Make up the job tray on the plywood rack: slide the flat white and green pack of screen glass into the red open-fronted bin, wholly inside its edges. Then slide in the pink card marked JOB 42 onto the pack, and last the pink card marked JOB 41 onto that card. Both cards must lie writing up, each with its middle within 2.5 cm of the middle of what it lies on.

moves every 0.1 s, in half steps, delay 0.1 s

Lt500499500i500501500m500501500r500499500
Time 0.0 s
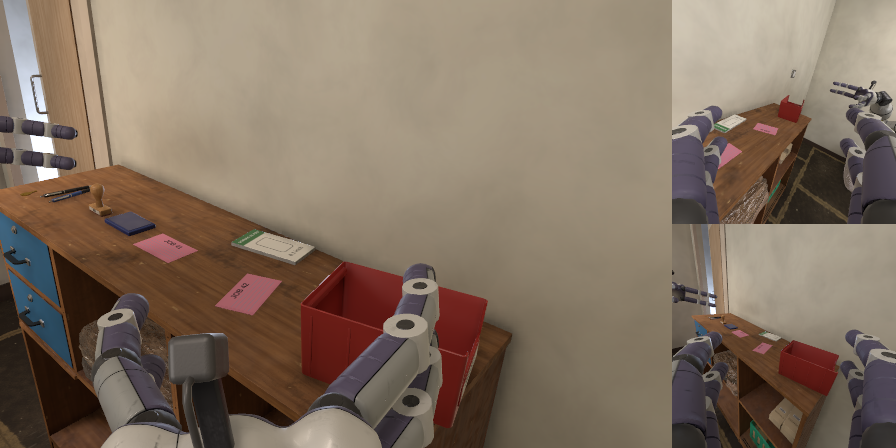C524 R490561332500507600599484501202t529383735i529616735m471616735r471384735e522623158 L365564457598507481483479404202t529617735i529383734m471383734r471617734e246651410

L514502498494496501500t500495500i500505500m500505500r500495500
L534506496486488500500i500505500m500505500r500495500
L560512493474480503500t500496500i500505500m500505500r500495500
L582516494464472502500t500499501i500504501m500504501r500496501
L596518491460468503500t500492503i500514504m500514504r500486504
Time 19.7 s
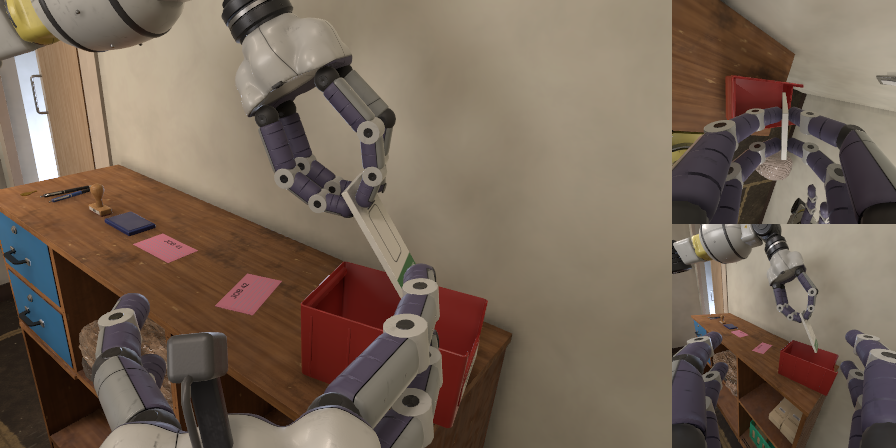C524 R490561332500507600599484501202t529383735i529616735m471616735r471384735e522623158 L511557406553582480577443472005t529516733i529486732m471485733r471515733e353522444

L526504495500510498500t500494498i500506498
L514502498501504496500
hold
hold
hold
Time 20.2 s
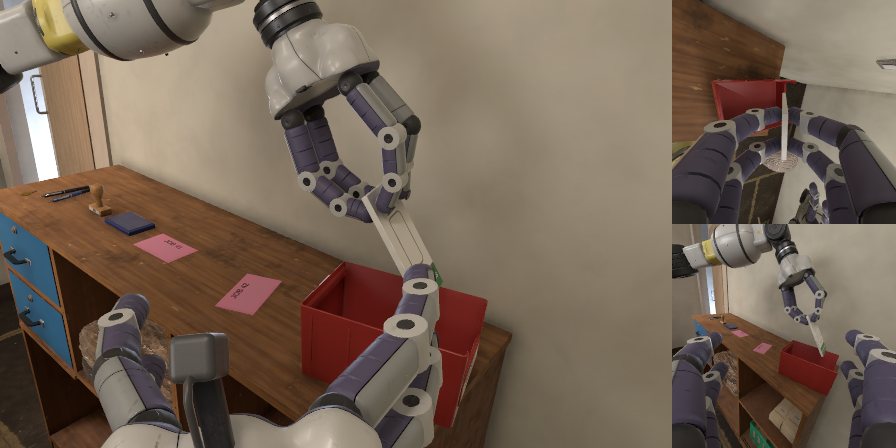C524 R490561332500507600599484501202t529383735i529616735m471616735r471384735e522623158 L517558406551582475574443465005t529516733i529486733m471485733r471515733e362525441

hold
L515530495501500504500
L528560489504500509500
L538582485504500511500
L538584483506500509500
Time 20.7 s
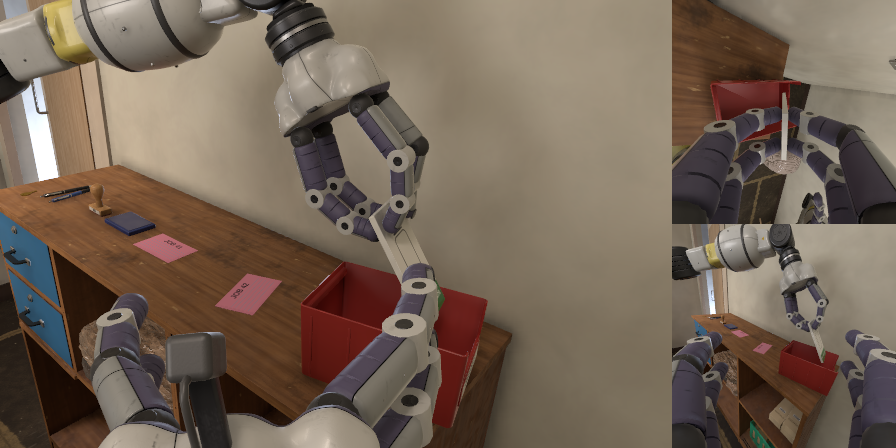C524 R490561332500507600599484501202t529383735i529616735m471616735r471384735e522623158 L520566404548584477576446464005t529516733i529486733m471485733r471515733e366527440

L534582484505500507500e545514478
L532578486505498505500
L528568487503498504500
L519556491503500504500
L506546497505500505500
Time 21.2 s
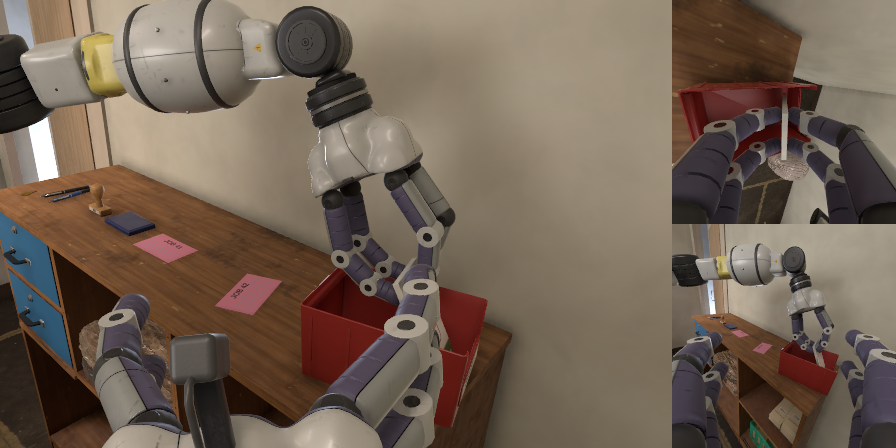C524 R490561332500507600599484501202t529383735i529616735m471616735r471384735e522623158 L529587400542588479580453463005t529516733i529486733m471485733r471515733e378533435

L496544499506500509500
L483538507508500513500
L472536513509500517500
L472536513509498517500
L476536512507500515500t500496498i500511495m500511496
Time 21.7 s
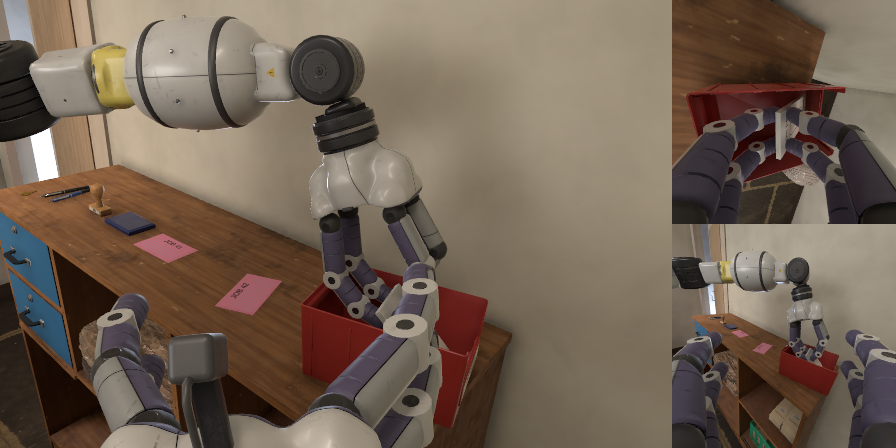C524 R490560332500507600599484501202t529383735i529616735m471616735r471384735e522623158 L525597402533593484584463460006t529515732i529483734m471483734r471514732e381534432

L487522506504500511500
hold
hold
Lt500499500m500514494r500493498
L500506500
hold
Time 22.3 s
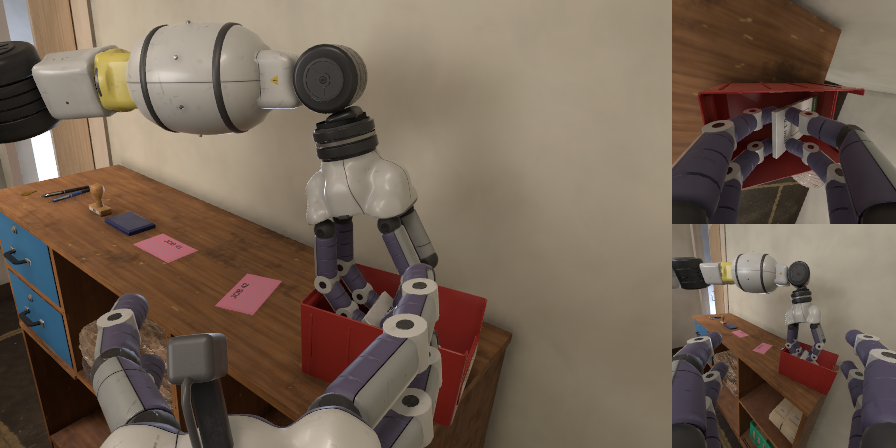C524 R490560332500507600599484501202t529383735i529616735m471616735r471384735e522623158 L522602404528595486586469460008t529514731i529480735m471480736r471515732e382534432

L504508497503500506500i500509496m500510496r500496499
L509512494506500509500t500499500i500502499m500502499r500499500
L517518491509502515500t500502500i500499500m500499500r500501500
L518520489509502517500t500504500i500497499m500497499r500504500
L516518489509500515500t500509501i500494499m500494499r500507501
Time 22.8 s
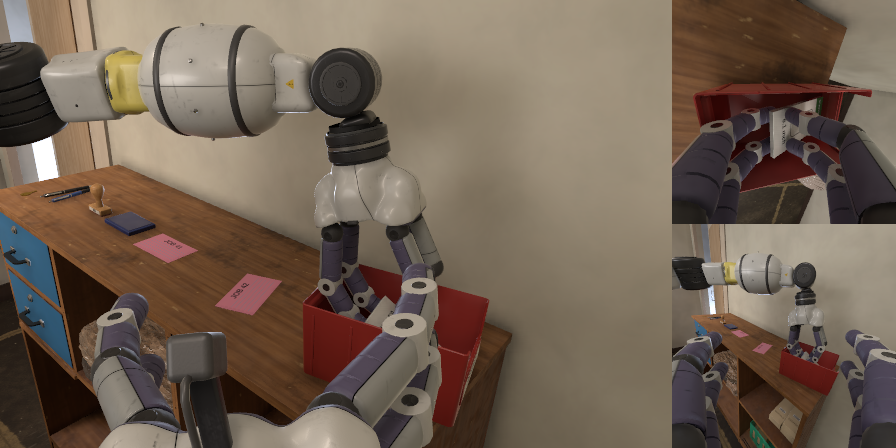C524 R490561332500507600599484501202t529383735i529616735m471616735r471384735e522623158 L523604403522597488588475458013t529514731i529476736m471476737r471517731e387534428

L511518494509498515500t500524503i500482498m500483498r500523503
L509520494508500513500t500534503i500469497m500470497r500539502
L509520494508500511500t500539502i500464498m500464498r500544501
L506518497508500509500t500535500i500468500m500467499r500536500
L502518498508500509500t500521500i500477500m500481500r500518500
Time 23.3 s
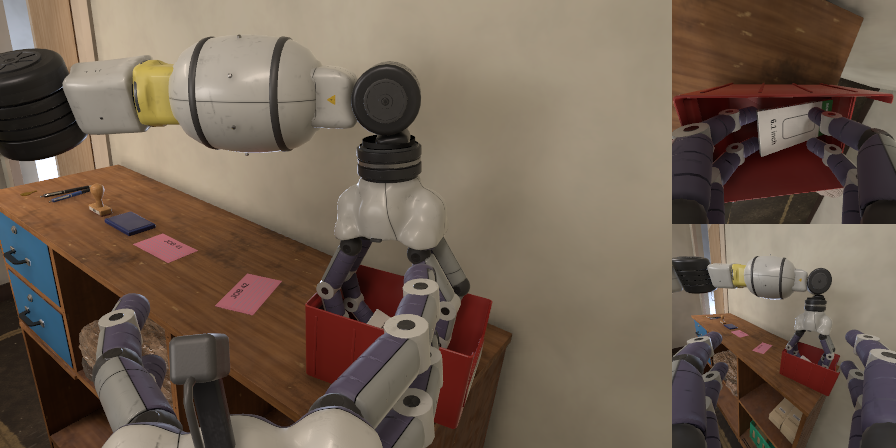C524 R490561332500507600599484501202t529383735i529616735m471616735r471384735e522623158 L526609402510599494590488458092t529558735i529441734m471440734r471561734e399535416

L502522500505500507500i500484500m500490500
L500524500505500507500i500496500
L502524500505500507500m500499500
L504522497503500506500i500503500m500501500
L504518497503500504500i500503500
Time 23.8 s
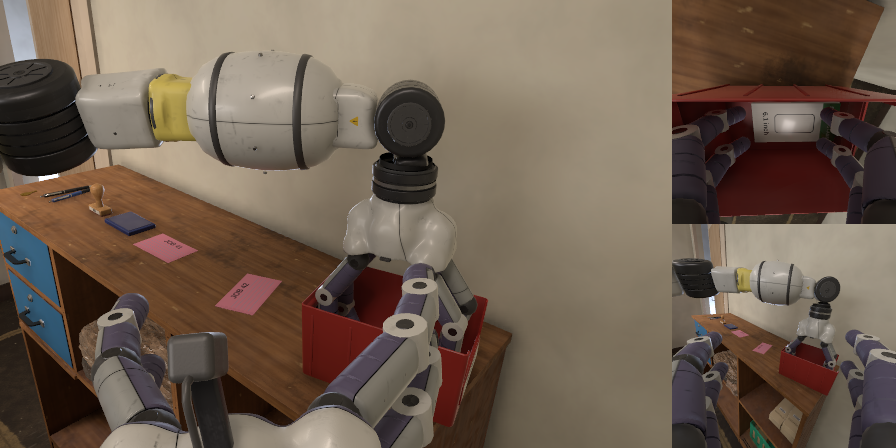C524 R490561332500507600599484501202t529383735i529616735m471616735r471384735e522623158 L526615402502600498590497457123t529573734i529424734m471426734r471572734e405538409

L502514500503500504500i500503500
L502510500503500504500
L500506500503500504500
L498494500
L498466500
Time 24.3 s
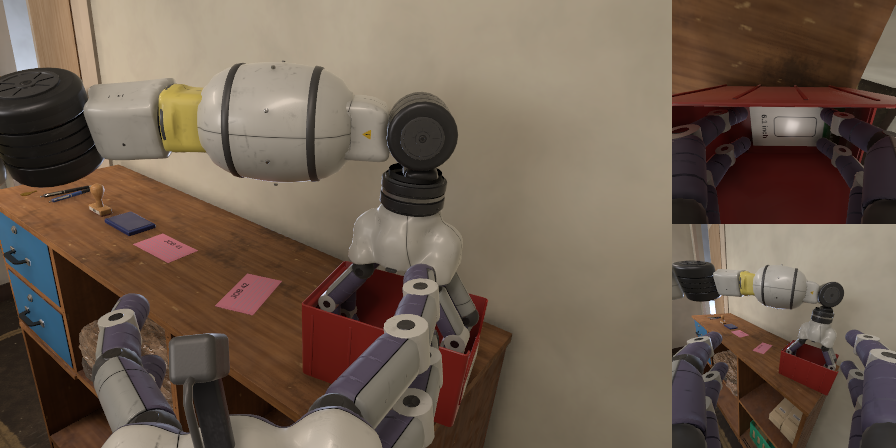C524 R490561332500507600599484501202t529383735i529616735m471616735r471384735e522623158 L526618402499600500590501457121t529573734i529427734m471427734r471573734e409540405

L498442500
L500422500500500498500
L498412500499500496500
L496406501501500494500
L493408497502498489500
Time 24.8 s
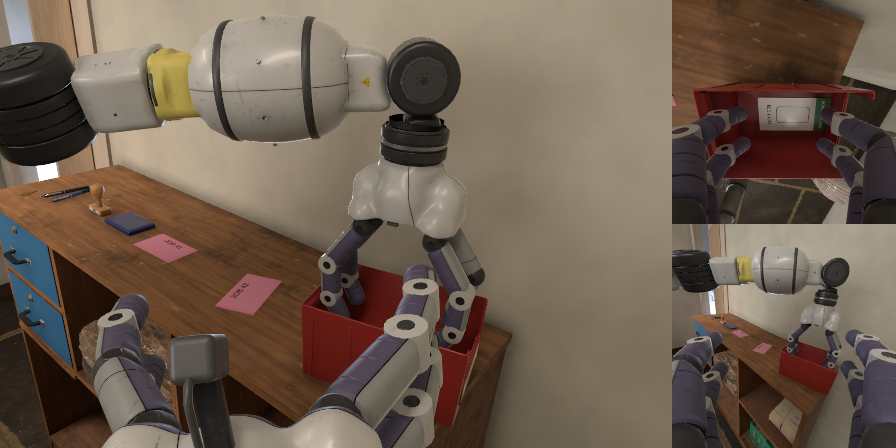C524 R490561332500507600599484501202t529383735i529616735m471616735r471384735e522623158 L525599402501600500590499457121t529573734i529427734m471427734r471573734e408532403

L491420494507498481500e443438543
L488436490508500474500
L486452488507500472500
L488468492504500477500
L493486495
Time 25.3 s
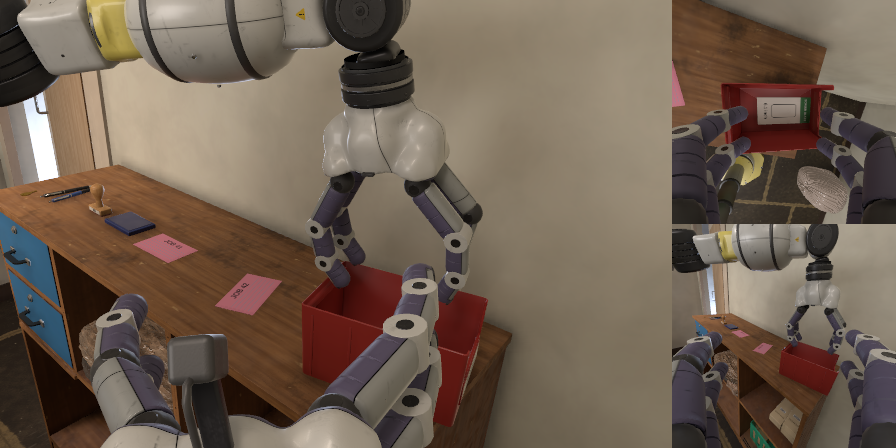C524 R490561332499507600599484502202t529383735i529616735m471616735r471384735e522623157 L524581400522597508589483457121t529573734i529427734m471427734r471573734e393517414

L500498500498502498500
hold
hold
L498500500i500499501m500499501r500501501
Lt500509502i500491502m500491502r500509502
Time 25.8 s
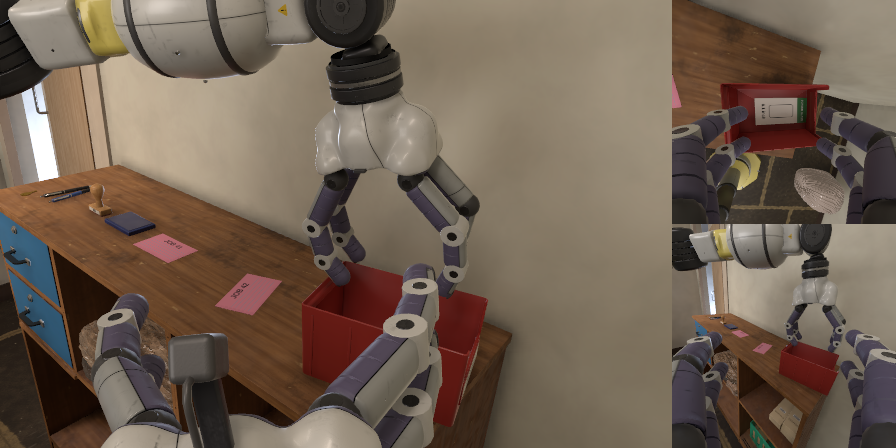C524 R490560332500507600599484501202t529383735i529616735m471616735r471384735e522623158 L523580400525597507588481457121t529573734i529427734m471427734r471573734e389516418

Lt500524503i500477503m500477503r500524503
Lt500535501i500465500m500467501r500533501
Lt500530498m500469498r500532498
Lt500515498i500480497m500480497r500520497
Lt500507499
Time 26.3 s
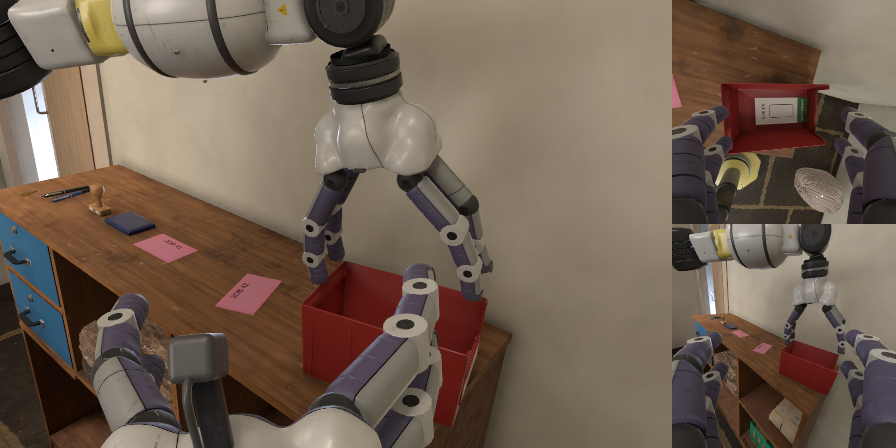C524 R490561332500507600599484501202t529383735i529616735m471616735r471384735e522623158 L523580400524597507588481457196t529612736i529390736m471389736r471612736e389516418

Lt500506499
hold
Lt500500499
L494500503t500487500i500509500m500508500r500492500
L480498514501498496500t500486500i500512500m500512500r500488500
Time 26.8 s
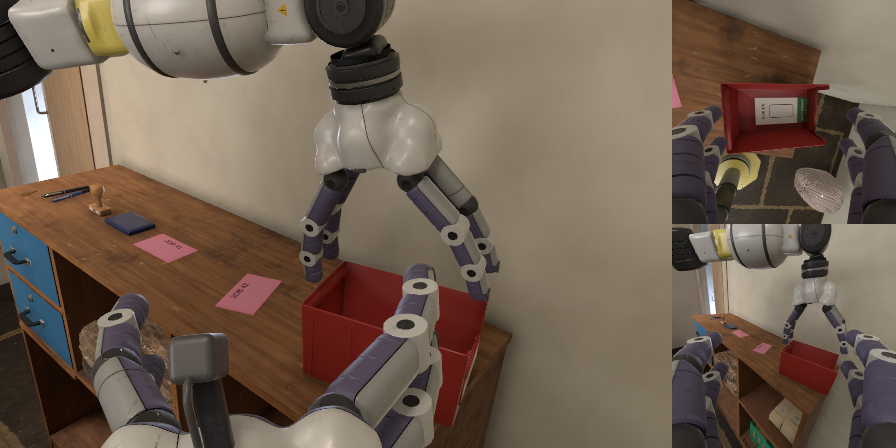C524 R490561332500507600599484501202t529383735i529616735m471616735r471384735e522623158 L523580400524597507588481457202t529617734i529384735m471384735r471616735e389516418

L464498529505498491500t500489500i500511500m500511500r500489500
L450496539506498489500t500493500i500511500m500511500r500489500
L443498545506496487500t500495500i500511500m500511500r500489500
L439500547504496489500t500495500i500511500m500511500r500489500
L437502548503498491500t500494500i500511500m500511500r500489500
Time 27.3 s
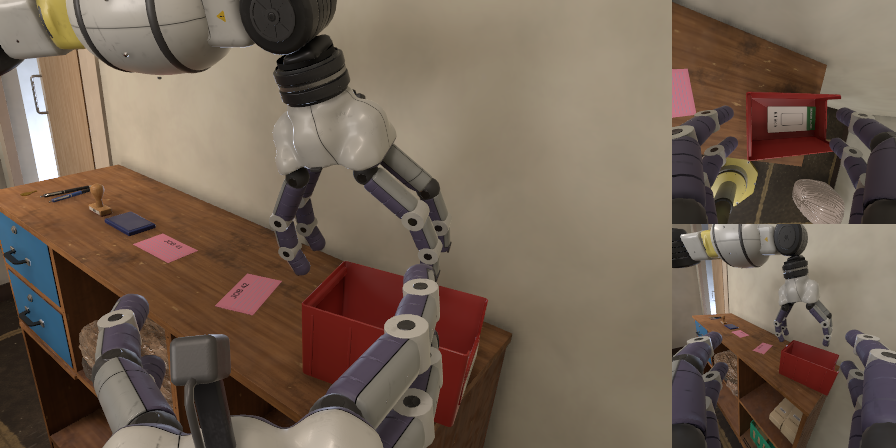C524 R490561332499507600599484502202t529383735i529616735m471616735r471384735e522623158 L514579408533594513587475458172t529600735i529403735m471403735r471598735e373514429

L441504547503498493500t500492500i500511500m500511500r500489500e426498542
L441510547503496495500t500492500i500511500m500511500r500489500
L443512547502496498500t500492500i500511500m500511500r500489500
L443516547500496500500t500491500i500512500m500511500r500489500
L445520546500496502500t500491500i500512500m500512500r500489500
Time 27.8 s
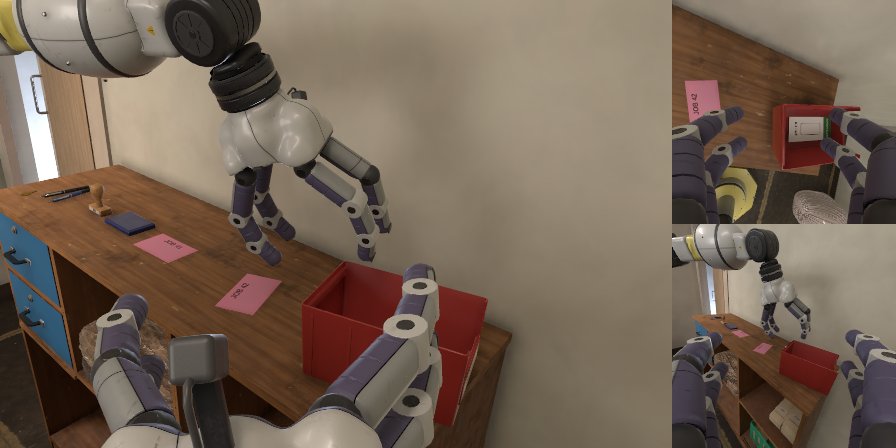C524 R490560332500507600599484502202t529383735i529616735m471616735r471384735e522623158 L496582422540590518586470460140t529587735i529422735m471422735r471579735e352515442

L447522544501496504500t500491500i500512500m500512500r500489500
L449526544499496506500t500491500i500512500m500512500r500488500e458508518
L449532546497496509500t500490500i500512500m500512500r500488500
L451532543497496509500t500490500i500512500m500512500r500488500
L452536541498496511500t500489500i500512500m500512500r500488500
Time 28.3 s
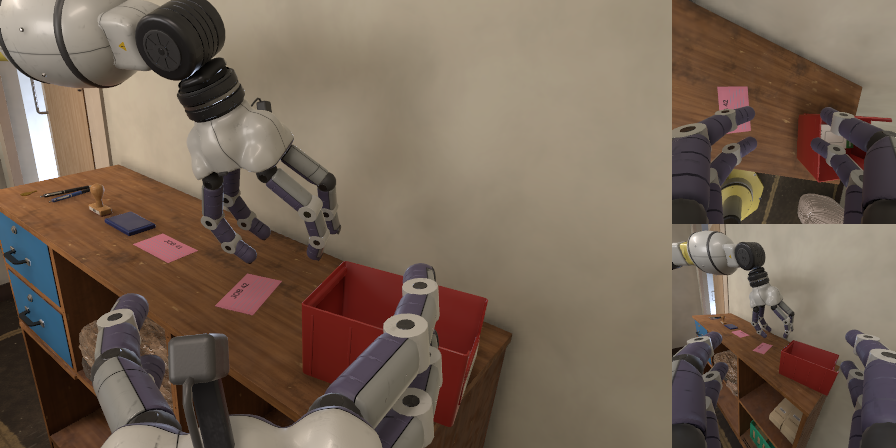C524 R490560332500507600599484502202t529383735i529616735m471616735r471384735e522623158 L481589434537591519588472463105t529571735i529440735m471440735r471560735e337519449

L452538541496496513500t500488500i500510497m500510497r500489497
L452540541497496515500t500488500i500505500m500505500r500495500
L454540541496496513500t500488500i500503498m500503498r500496498e481510507
L456538536496496513500t500499500i500503499m500503499r500497499
L466528528498496511500t500498499i500507497m500507497r500492497
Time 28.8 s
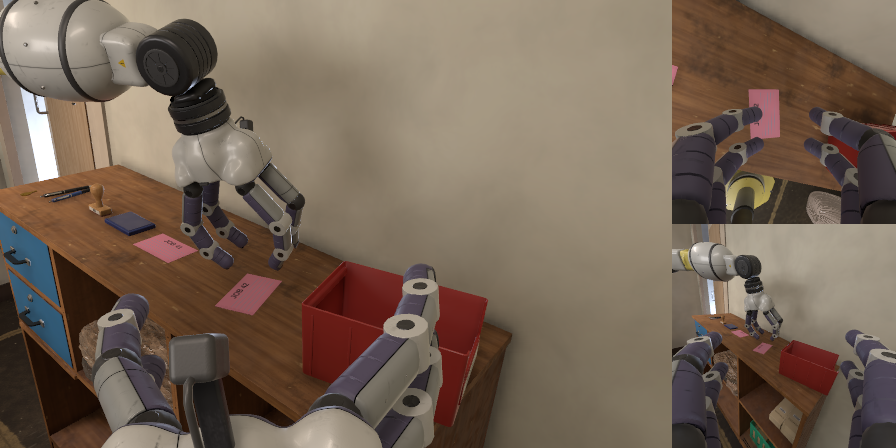C524 R490561332500507600599484501202t529383735i529616735m471616735r471384735e522623158 L467600445527595517592480467075t529552735i529452733m471452733r471548733e329524452

L475522521499498508500t500495497i500500499m500500499r500500499
L488512512499498504500t500495499i500503500m500503500r500497500
L493504505t500497499i500497500m500497500r500503500
L498502502t500498499
Li500497500
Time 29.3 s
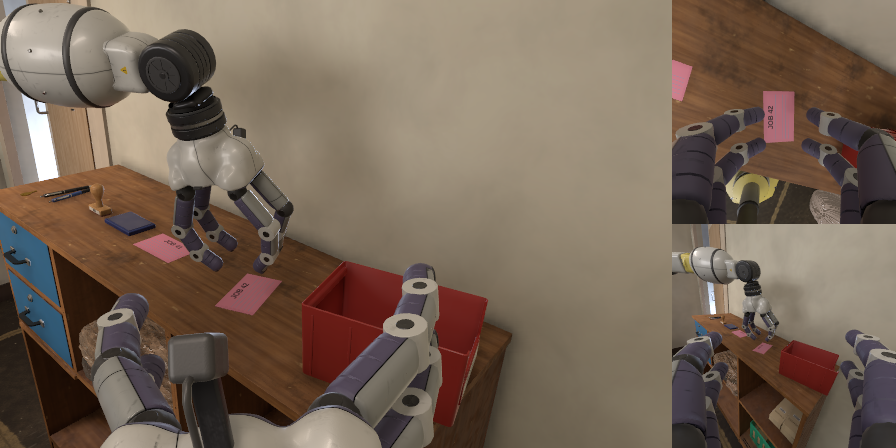C524 R490560332500507600599484501202t529383735i529616735m471616735r471384735e522623158 L462604449523596515593483469068t529549733i529455732m471455732r471545732e327526454

Lm500499500
hold
L500504502499500504500
L505520505494500511500
L510540508487500519500
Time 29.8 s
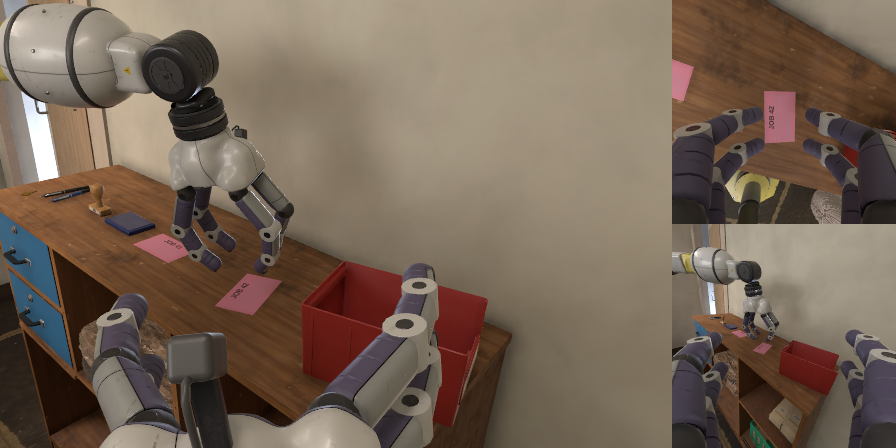C524 R490560332500507600599484501202t529383735i529616735m471616735r471384735e522623158 L462605450521597515594485469069t529547732i529453732m471453731r471547731e328526454

L513554514484502523500
L511556514484502523500
L508552511487500521500
L507546507492500514500e543514490
L505536503
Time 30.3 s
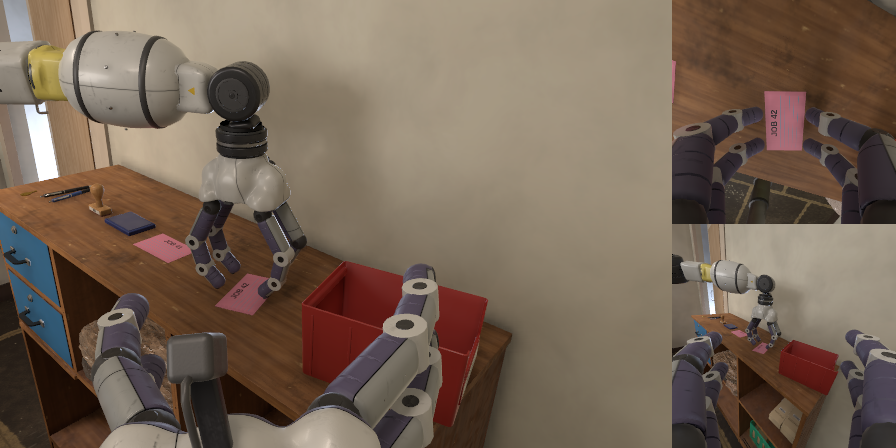C524 R490561332500507600599484501202t529383735i529616735m471616735r471384735e522624158 L464619452501600500595499469069t529547732i529453732m471453731r471547731e344533451

L500524500
L498512500
hold
hold
hold
L500514500t500495491i500505490m500505490r500495490
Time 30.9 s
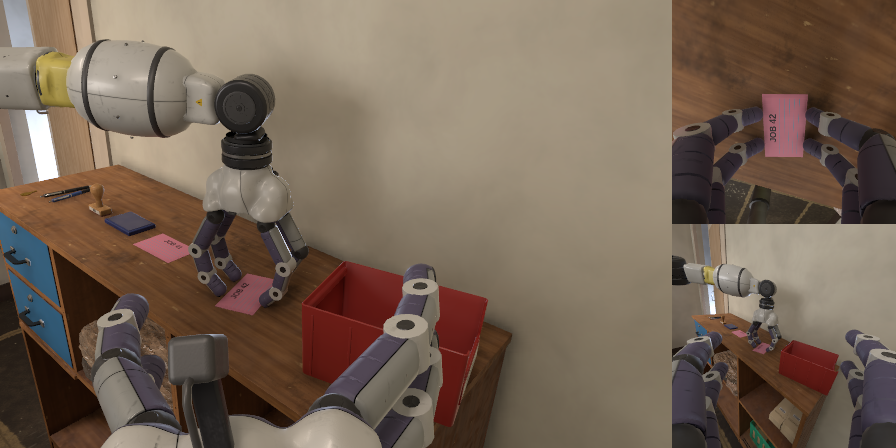C524 R490560332500507600599484501202t529383735i529616735m471616735r471384735e522623158 L464622452500600500595500469069t529547732i529453731m471453731r471547731e346534451

L500522500t500495490
L498522500t500495491i500505490m500504490r500496490
L496518503t500497498i500500501m500500501r500500501
L496514503t500498501i500502501m500502501r500498501
L496514503t500498501
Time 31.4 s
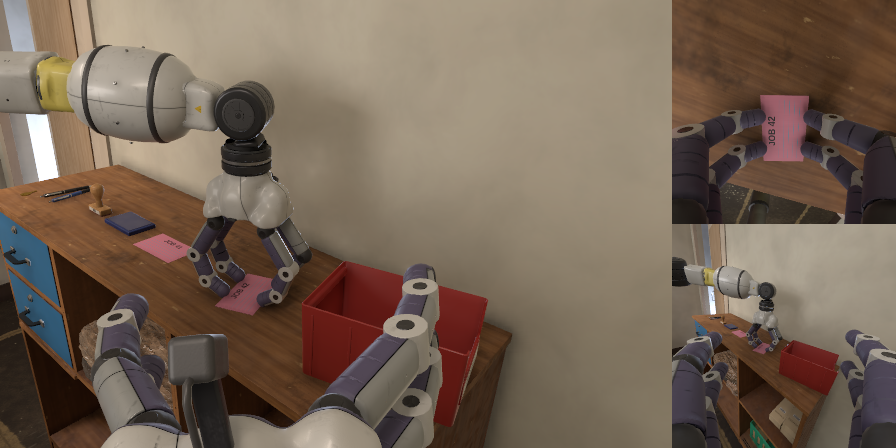C524 R490560332500507600599484501202t529383735i529616735m471616735r471384735e522623158 L465625452501600500595499469057t529542721i529459721m471459720r471541721e346535452

hold
Lt500498499i500501499m500501499r500497499
L498508502i500501498m500502498r500497498
L498498502t500499498
L498488500
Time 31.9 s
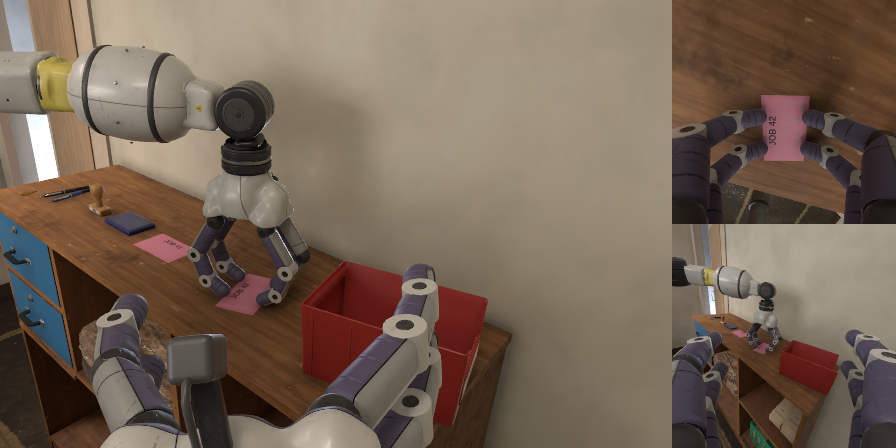C524 R490561332500507600599484501202t529383735i529616735m471616735r471384735e522623158 L464625452500600500595500469054t529540721i529460721m471460721r471541721e346535452

L500476500
L500464500t500499499i500502499m500502498r500497498
L500460500
L500472500
Li500502499
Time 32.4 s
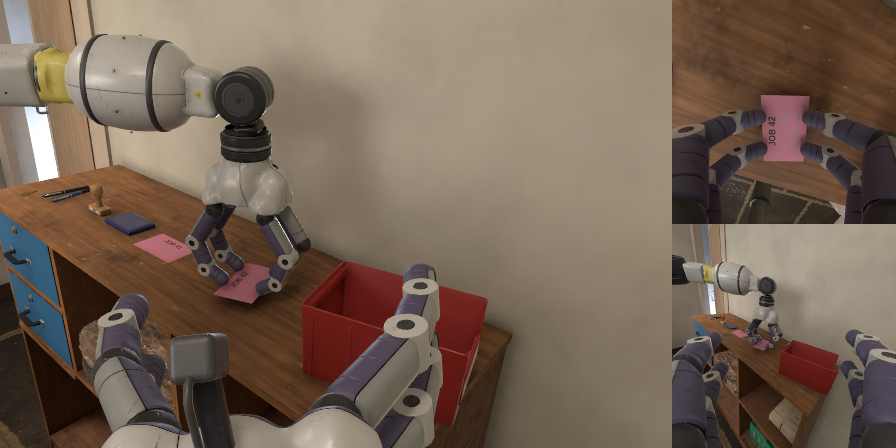C524 R490561332500507600599484501202t529383735i529616735m471616735r471384735e522623158 L464618452500600500595500469054t529540719i529460720m471460720r471541720e346533451

hold
hold
L516478485505500493500
L531456470508502486500
L543436458513504479500
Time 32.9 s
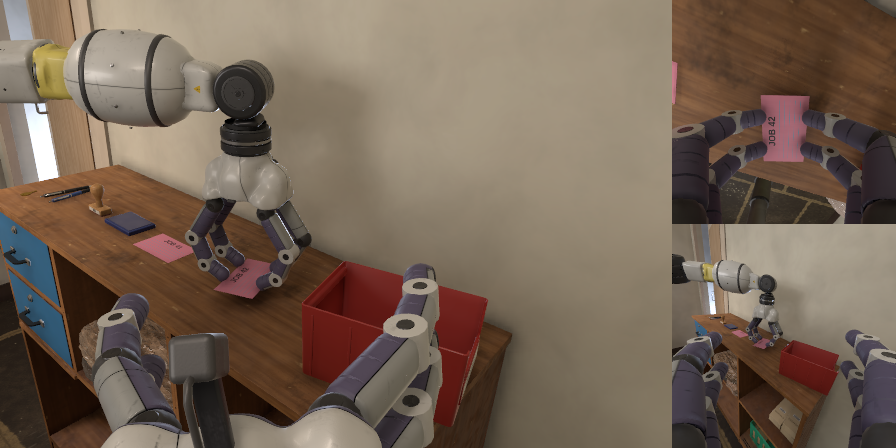C524 R490561333500507600599484501202t529383735i529616735m471616735r471384735e522623158 L465616451502600501595498469054t529540719i529460720m471460719r471541720e346532451

L549432453514506477500e488460490
L550430452514506475500e490460490
L550430452512504476500e492466489
L554432452512506476500e498470488
L554438450510506478500e508474486
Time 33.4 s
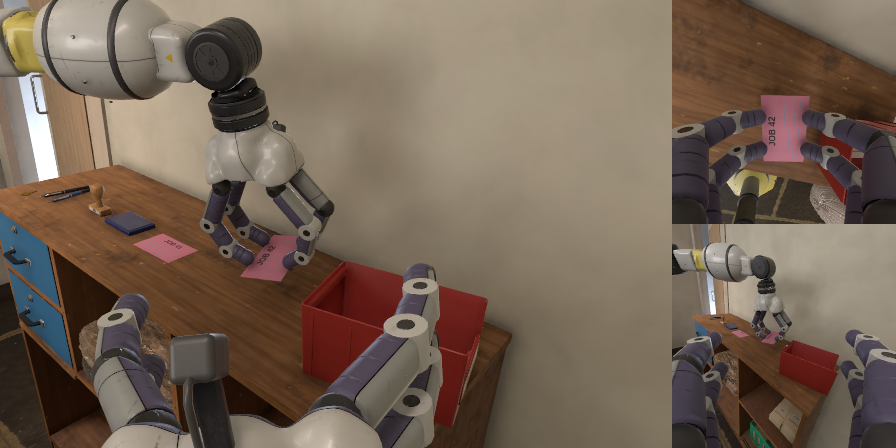C524 R490560332500507600599484501202t529383735i529616735m471616735r471384735e522623158 L479597440522597513592484464054t529540719i529460720m471460719r471541720e344522448

L562444446511506482500e521472480
L565452442510506486500e536472473
L570462439510504490500e553476466
L572472438509504492500e564478460
L576484436508504497500e576480450
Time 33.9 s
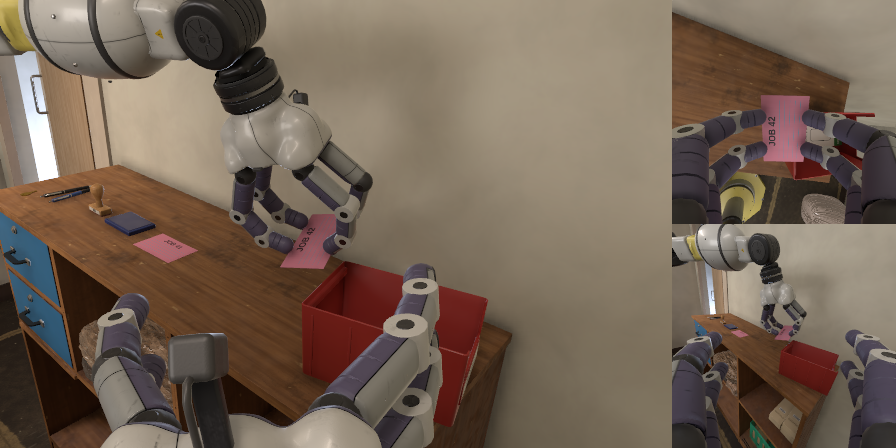C524 R490561332500507600599484501202t529383735i529616735m471616735r471384735e522623158 L495584427536591521587475458054t529540719i529460720m471460719r471541720e353514441

L578492437507504503500
L580502435505504507500
L576506438506502509500
L566508448505502507500
L550508461505502505500
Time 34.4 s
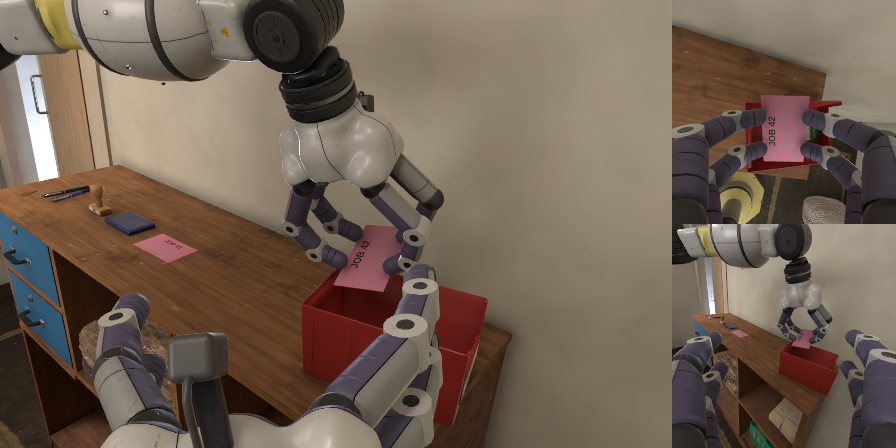C524 R490561332500507600599484501202t529383735i529616735m471616735r471384735e522624158 L518581408532591525587482454054t529540719i529460720m471460719r471541720e379511423

L528508477t500499499
L513504492
L504500499
L500500502500500498500
hold
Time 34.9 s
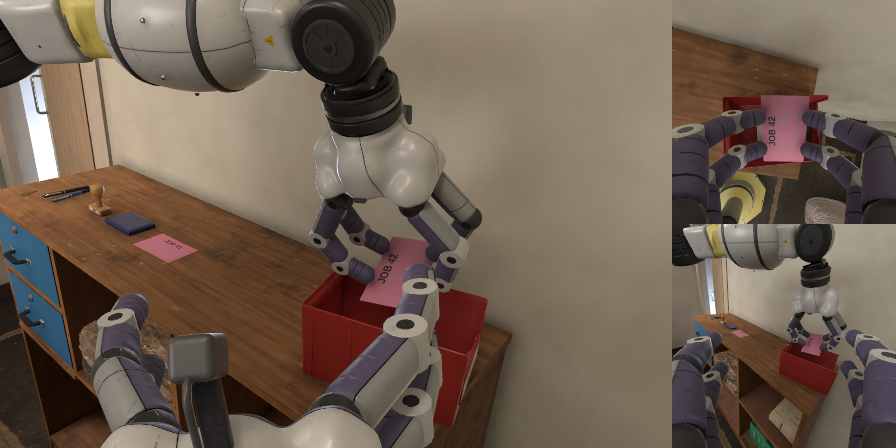C524 R490560332500507600599484501202t529383735i529616735m471616735r471384735e522623158 L526582402529592527587486453054t529540719i529460719m471460719r471541720e389512415

hold
L502528500498500502500
L508556497497500505500
L512574498493498507500
L510572500491498508500e524534496
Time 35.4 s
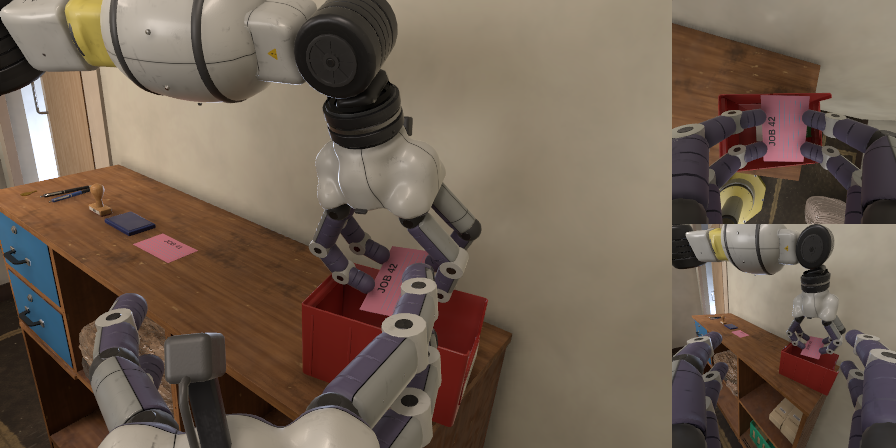C524 R490560332500507600599484501202t529383735i529616735m471616735r471384735e522623158 L526588401528593525587487453054t529540719i529460719m471460719r471541720e390515415

L508568499483498509500
L510564500475500510500
L511564504472500511500
L507560505473500509500
L505550503478500504500
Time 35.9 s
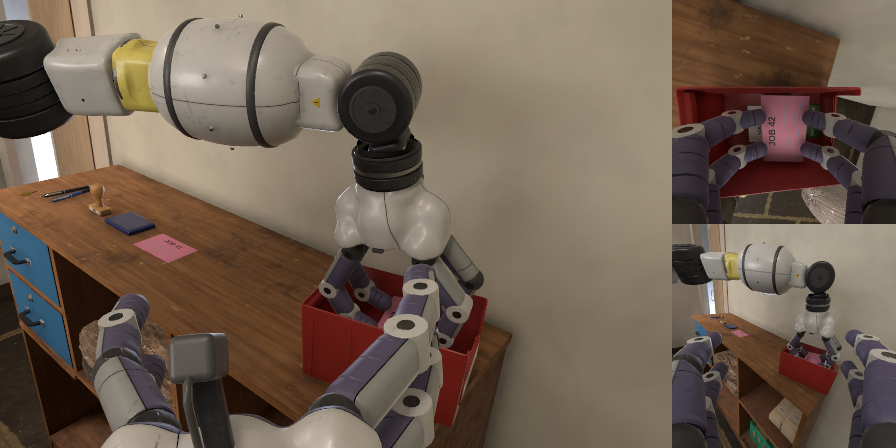C524 R490561332500507600599484501202t529383735i529616735m471616735r471384735e522623158 L529607401518598508589488456054t529540719i529460719m471460719r471541720e398529415

L505542503484500501500
L502536502490500500500
L502532500492500499500
L500518500
L500506502
